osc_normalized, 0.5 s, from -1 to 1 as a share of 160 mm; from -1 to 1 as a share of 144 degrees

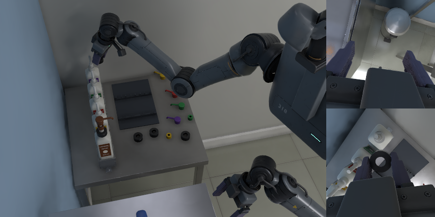R 361 -778 1039, 17 -29 -94, -89 -46 -2, 39. L 350 -3 976, 47 -15 -87, -30 -96 0, 94. Base. Camera 864 371 2243, -36 -51 -78, -81 58 0

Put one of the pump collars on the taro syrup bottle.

[0.114, -0.231, 0.095, -0.005, 0.003, -0.004, 0.39, 0.000, 0.000, 0.000, 0.000, 0.000, 0.000, -1.00, 0.000, 0.000, 0.000]
